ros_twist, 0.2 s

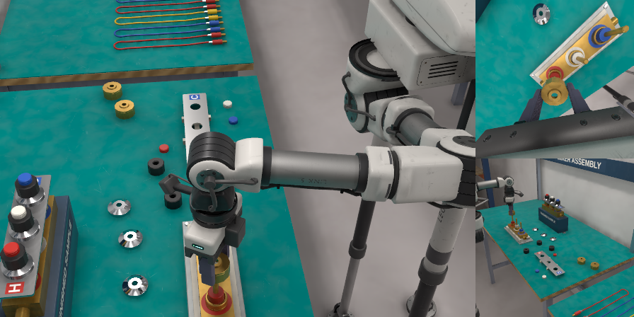R 623 266 150, 0 0 -100, -60 -80 0, 47. Base. Camera 747 893 959, -18 -72 -67, -97 25 0

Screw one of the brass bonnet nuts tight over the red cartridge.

twist: {linear: {x: 0.001, y: 0.001, z: -0.078}, angular: {x: 0.00, y: 0.00, z: 0.00}}
gripper: {position: 0.036}
cmd_vel: {linear: {x: 0.000, y: 0.000}, angular: {z: 0.00}}
